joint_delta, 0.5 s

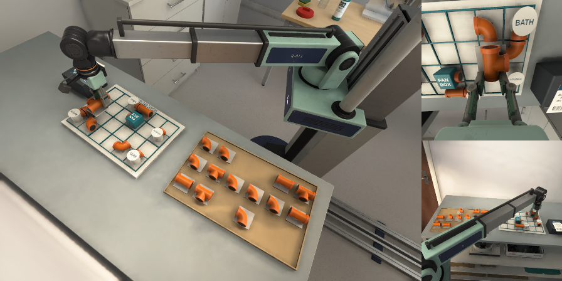R joints -25 93 208 209 0 -93 -45, 842 373 93, 0 0 -100, 94 -34 0, 30. Torso joints 610. Base. Camera 361 837 711, 6 -56 -83, -96 -25 10

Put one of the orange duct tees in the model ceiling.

R500483500500500517499488 B500500500
